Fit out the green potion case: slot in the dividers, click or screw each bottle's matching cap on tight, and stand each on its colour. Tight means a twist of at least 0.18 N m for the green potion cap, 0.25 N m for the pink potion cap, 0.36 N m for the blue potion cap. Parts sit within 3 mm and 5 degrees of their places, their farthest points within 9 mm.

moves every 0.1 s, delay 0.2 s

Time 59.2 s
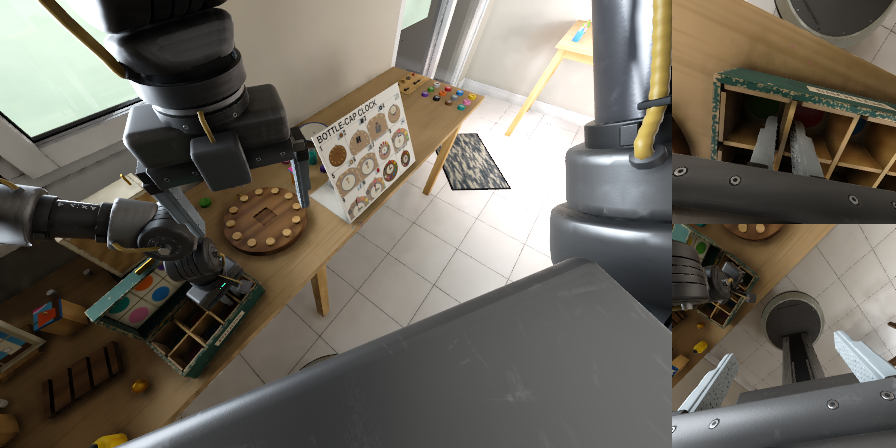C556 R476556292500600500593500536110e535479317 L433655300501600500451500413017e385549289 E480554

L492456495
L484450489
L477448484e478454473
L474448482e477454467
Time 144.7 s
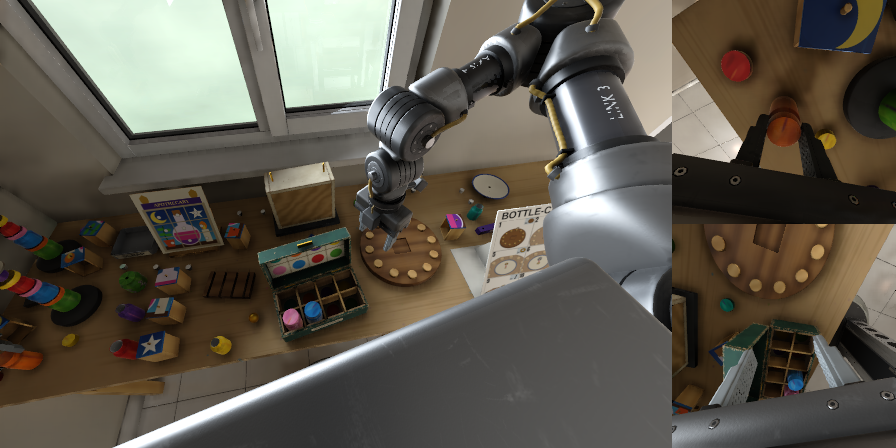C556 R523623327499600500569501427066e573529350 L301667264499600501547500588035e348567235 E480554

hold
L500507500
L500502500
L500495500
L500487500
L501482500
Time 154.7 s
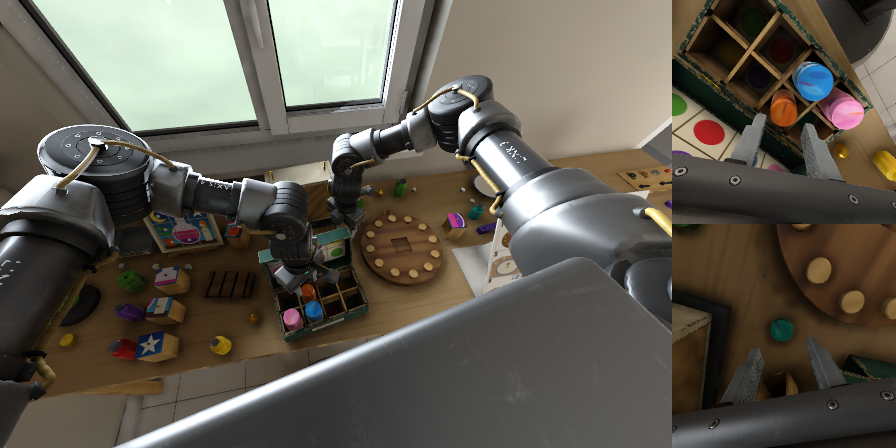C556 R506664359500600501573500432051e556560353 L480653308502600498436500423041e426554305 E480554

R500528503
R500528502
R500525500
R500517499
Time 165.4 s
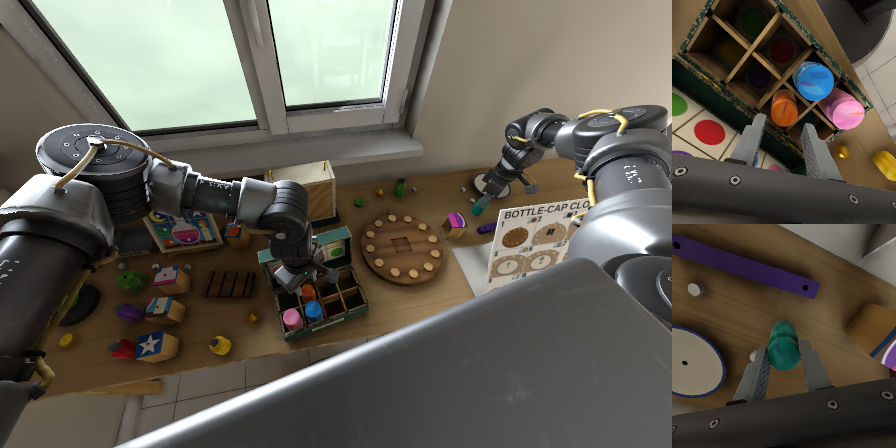C556 R627661389500600500432500427034e615562335 L480653308502600498436500423041e426554305 E480554

hold
R500491500 L500492500
R499481500 L500483500
R493472502 L500474500
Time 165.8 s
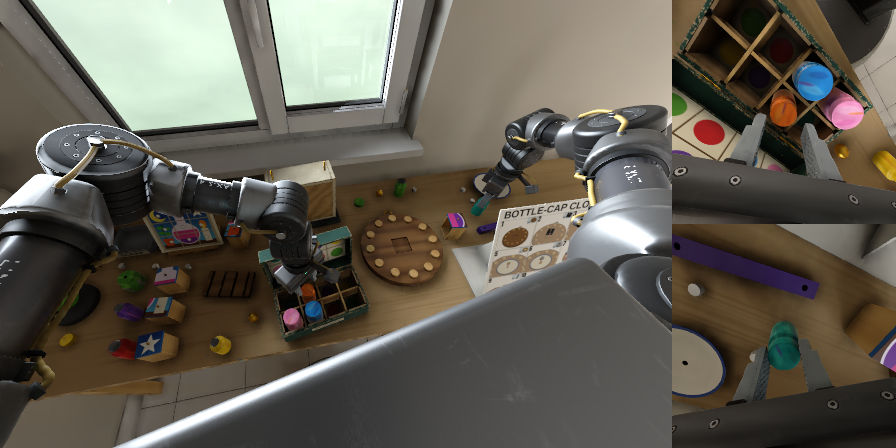C556 R627661389500600501432500427034e615562335 L480653308502600498436500423041e426554305 E480554

R485470504 L500471498
R470470510 L499469499
R458474515499499500500 L499470500
R448475518 L499470501
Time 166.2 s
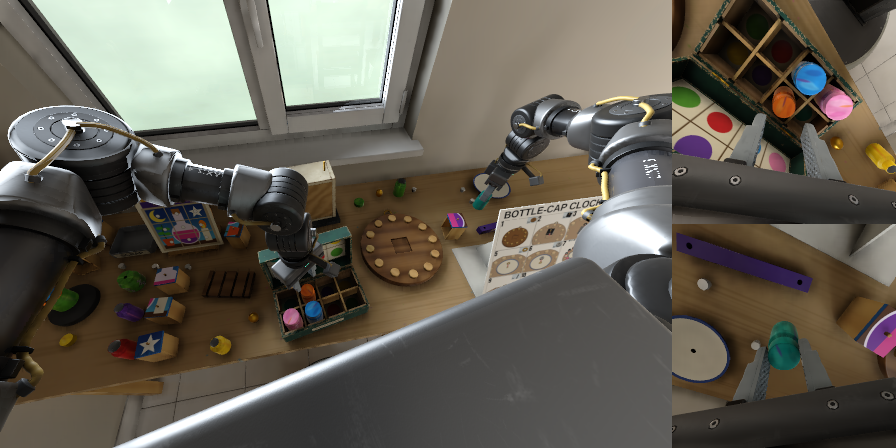C556 R623650391500600501432501427034e617554335 L480643308502600498436500423041e425545305 E480554

R445474519 L499470500
R444473519500499500500 L500470499
R445473519 L500470499
R446474518500499500500 L500475500
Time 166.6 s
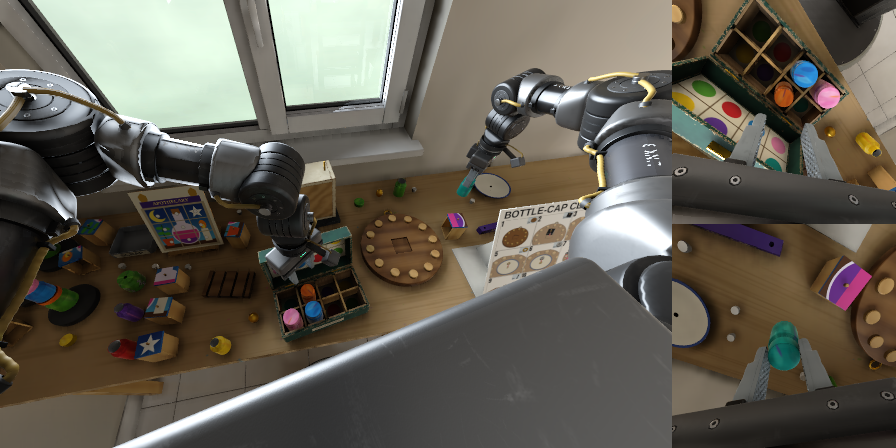C556 R605641397500600500432500426034e610550339 L480632308502600498436500423041e424538304 E480554

R446474519500499500500 L500481500
R450477517e459486516 L500490500
R457480515499499500500e460484514
R469484511500499500500e468488509
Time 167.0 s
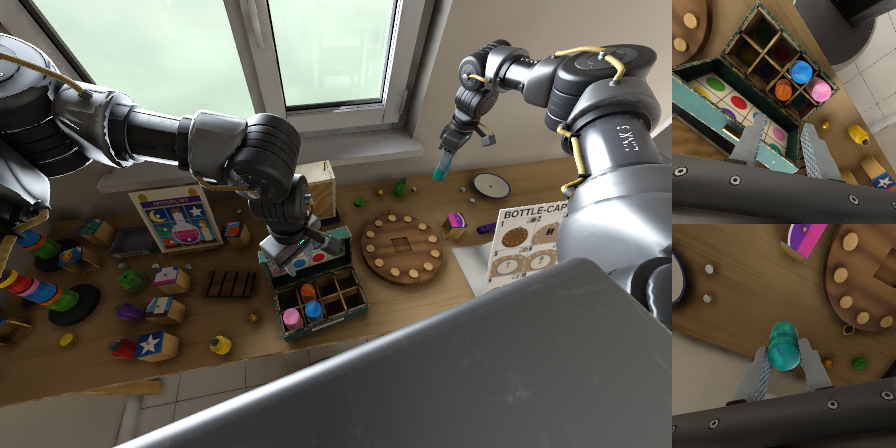C556 R580629405500600500433500425034e591543348 L480621308502600498436500423041e423529302 E480554

R480489507e479493505
R491495503
hold
hold
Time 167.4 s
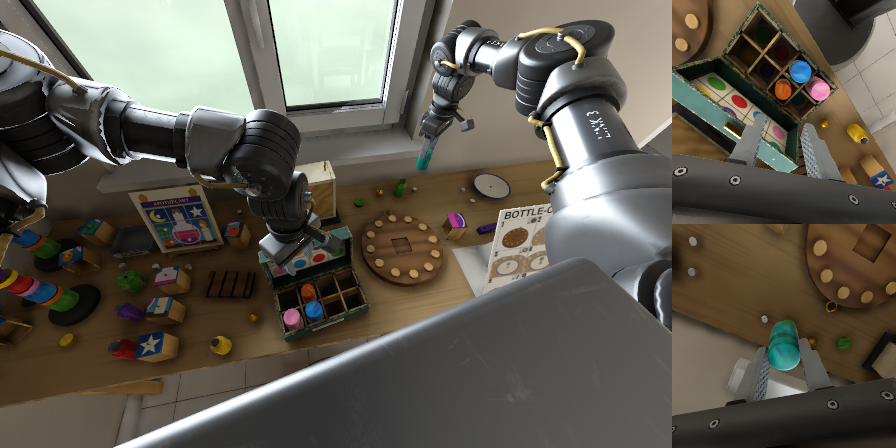C556 R570624408500600500434500425034e583540350 L481621308502600498436500423041e423530302 E480554

hold
hold
B502500496
B505500484
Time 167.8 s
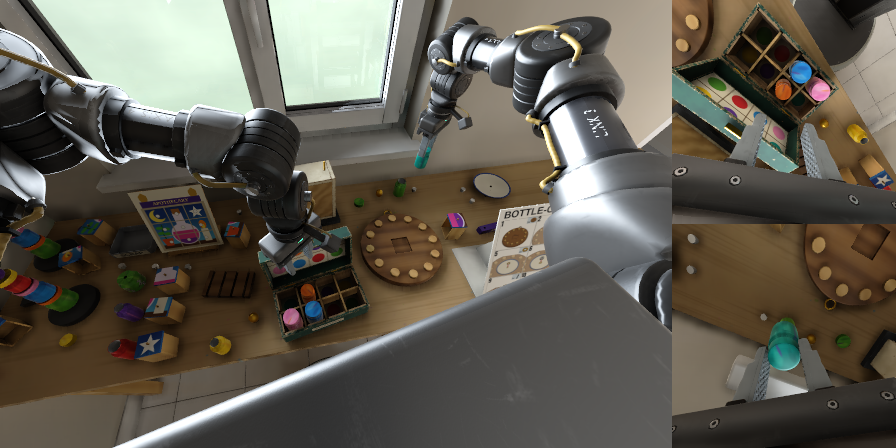C556 R569623409500600500434500425034e581540350 L480620308502600498436500423041e423529302 E480554

B510500467
R503501501 B515499451
R504502501 L503500502500500500500 B518499441
B520499438
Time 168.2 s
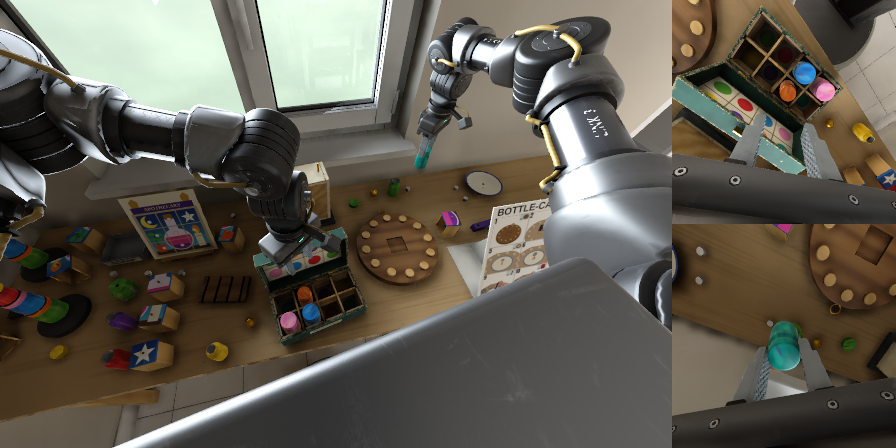C556 R569623409500600500434500425034e582540351 L481620308502600498436500423041e424529303 E480554

L501500500 B520499438
B518499442
B515499452
B510500466
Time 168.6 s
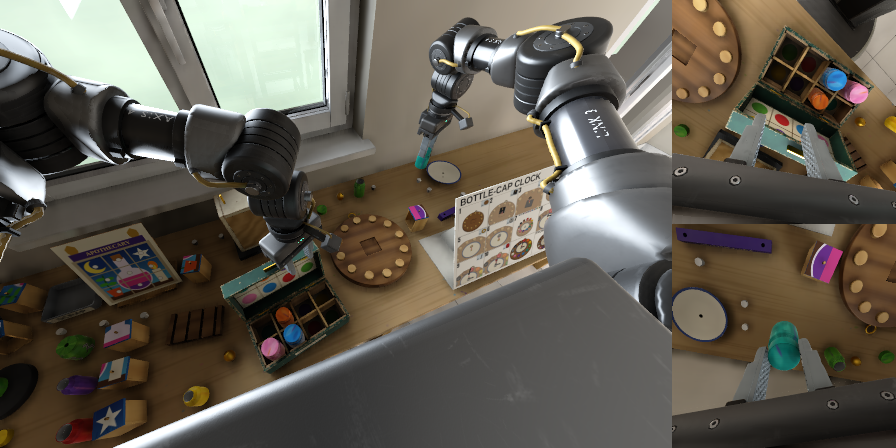C556 R569624408500600500434500425034e582540350 L480620308502600498436500423041e422529302 E480554

R499499499 B505500482
hold
R496498498 L497499498
R497498499
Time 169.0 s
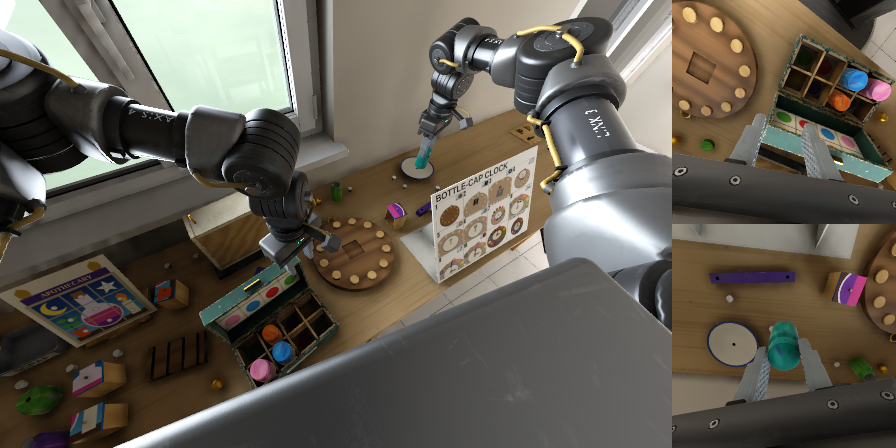C556 R569624408500600500434500425034e581540350 L480621308502600498436500423041e422529302 E480554

hold
hold
hold
hold
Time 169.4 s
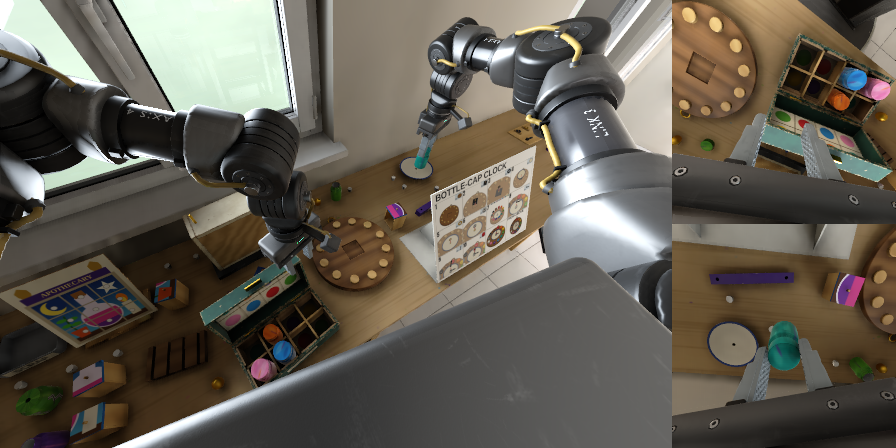C556 R569623409500600500434500425034e582540351 L480620308502600499436500423041e423529303 E480554

hold
hold
R500500500
hold
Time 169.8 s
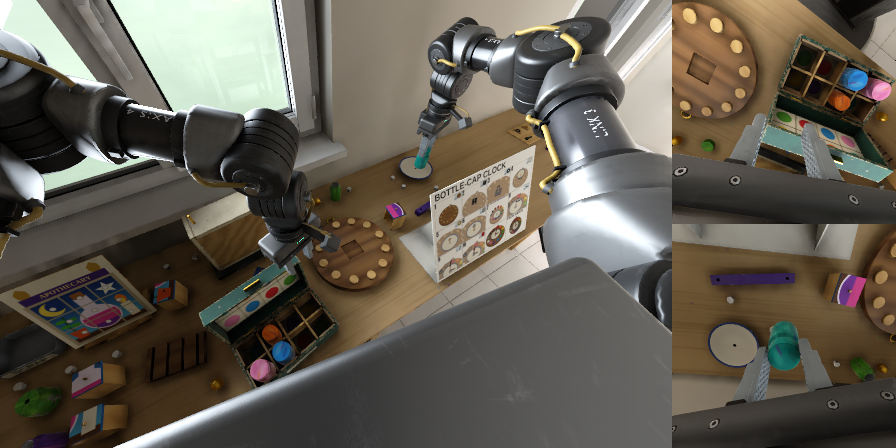C556 R569623409500600500434500425034e582540351 L480620308502600498436500423041e423529302 E480554

R501500499498502498500
R502500498495504495500
R501500497493506493500e458506508
R501500498493506493500
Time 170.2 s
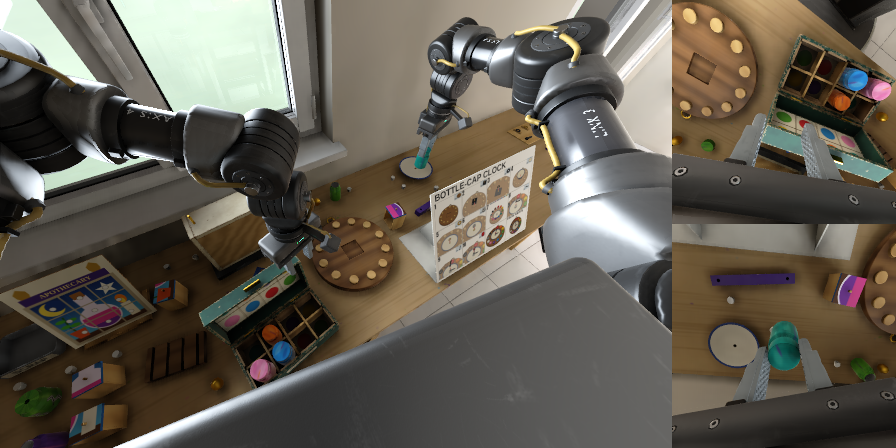C556 R569623409501600499433500425034e580540351 L480620308502600498436500423041e422529302 E480554

R500498499496504494500e466509504
Re485503500
hold
R502500499
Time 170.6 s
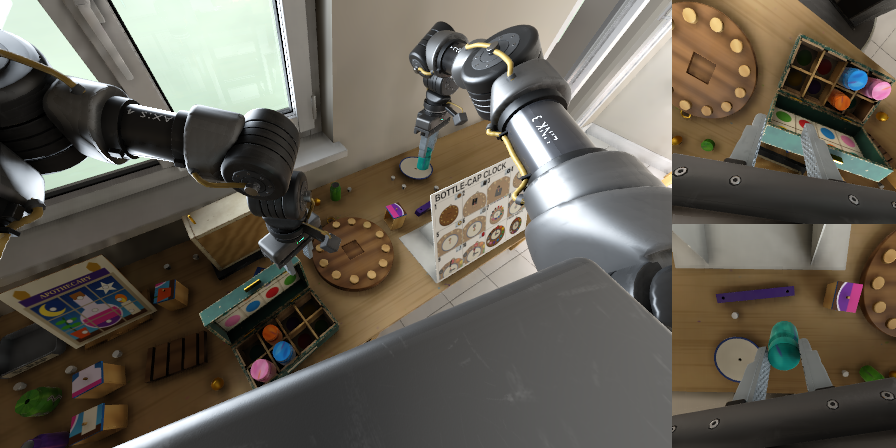C556 R570623408509599491428500430034e565544353 L480621308502600498436500423041e423529302 E480554

hold
hold
hold
hold
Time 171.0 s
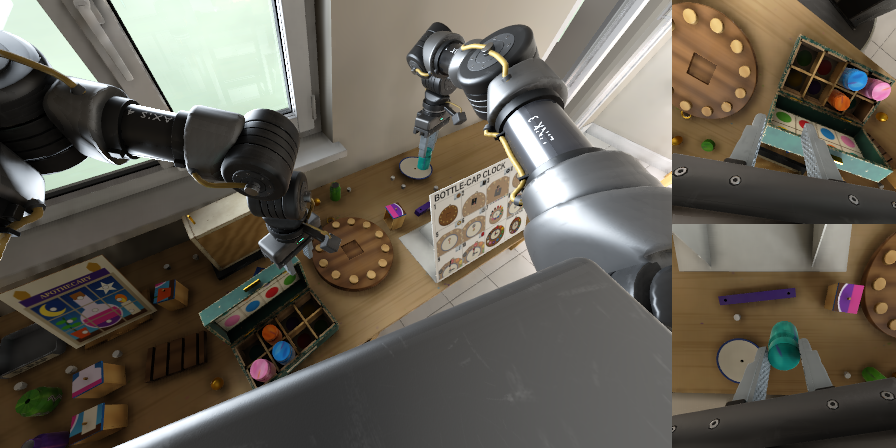C556 R569623408510599491428501431034e564543353 L480621308502600499436500423041e422530302 E480554

hold
R495499493499494501500e514488498 L492498497e494492497
R488497485499487502500e529476495 L482497494e487483493
R478493474499477504500 L469495489
